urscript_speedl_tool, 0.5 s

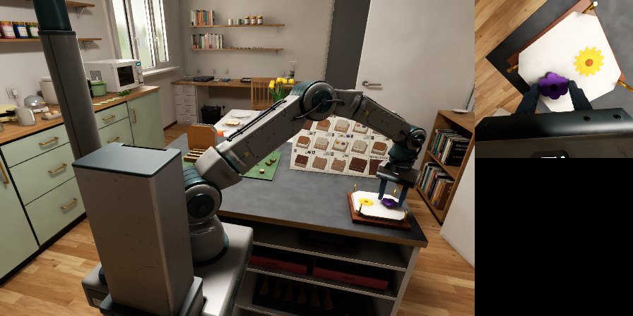R 511 498 749, -1 100 -1, -70 0 71, 50. Base. Camera 560, 0 42 91, 100 1 0

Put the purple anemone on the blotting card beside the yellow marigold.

speedl(in_tool([-0.001, 0.000, 0.017, 0.00, 0.00, 0.00]), a=5)
rq_move(142)
set_base([0.000, 0.000, 0.000])
